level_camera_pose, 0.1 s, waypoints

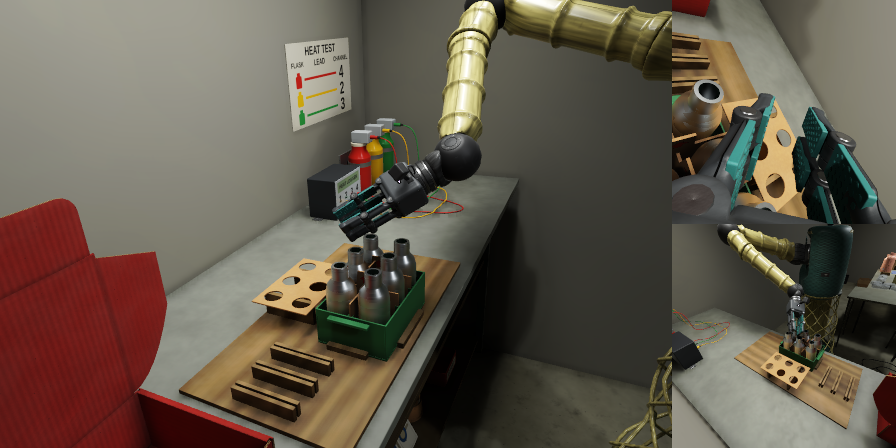R 5 340 824, -88 47 -8, -28 -37 88, 29. Camera 555, -2 39 92, 100 6 0
R501585456412547492472463588029

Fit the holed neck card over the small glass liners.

R500585463407536489472452583029
